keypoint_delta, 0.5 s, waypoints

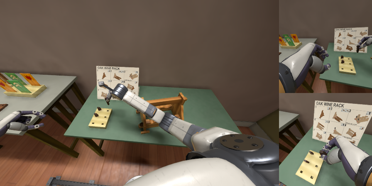R -230 504 459, -58 81 -6, 2 10 100, 5, tips 15 35 124, 23 54 125, 6 54 125, -10 42 57, -22 41 51. L -480 411 233, 44 79 42, 38 27 -89, 26, tips 15 -26 124, 23 -67 126, 6 -68 125, -10 -40 66, -21 -39 60. Base. Head -23 44. Camera 1493, 0 69 72, 100 0 0

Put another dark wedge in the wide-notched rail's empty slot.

R617494562535515479533518469t502518494i498490496m499491495r500500500l500500500 L500500500502501496499499504i500500500m500500500r500500500l500501501 E501500
